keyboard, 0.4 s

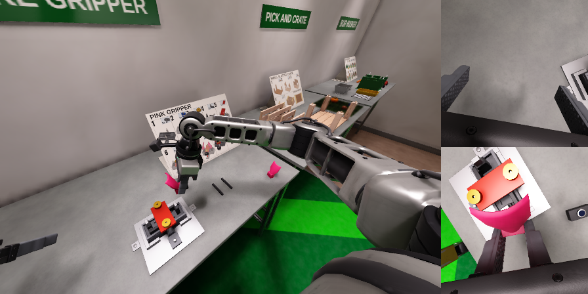R -124 382 291, -27 95 -18, -34 8 94, 25. L -426 350 121, -6 81 58, 100 0 9, 110. Base. Camera 525, 0 61 79, 100 0 0

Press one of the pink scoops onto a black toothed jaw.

R> a13 f10 s17 i2 q15 j5 x25
